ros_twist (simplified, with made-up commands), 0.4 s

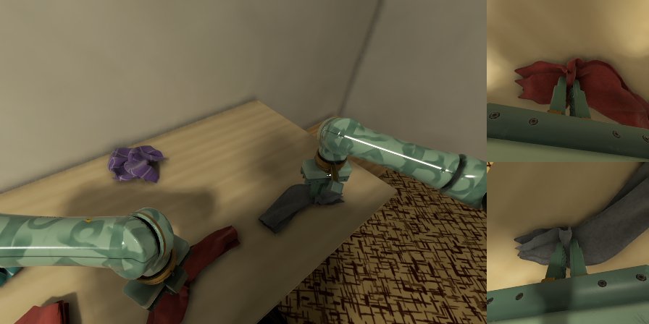R 477 -316 796, 0 0 -100, 16 99 0, 8. L 342 87 796, 0 1 -100, 74 -67 0, 7. Base. Head -15 45. Camera 182 -21 1286, 68 -18 -71, -26 -97 0

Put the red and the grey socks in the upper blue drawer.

right_twist: {linear: {x: 0.002, y: 0.010, z: 0.040}, angular: {x: 0.00, y: 0.00, z: 0.00}}
right_gripper: {position: 0.008}
left_twist: {linear: {x: 0.011, y: 0.000, z: 0.040}, angular: {x: 0.00, y: 0.00, z: 0.00}}
left_gripper: {position: 0.007}
cmd_vel: {linear: {x: 0.000, y: 0.000}, angular: {z: 0.000}}
head: {pan: 0.00, tilt: 0.00}
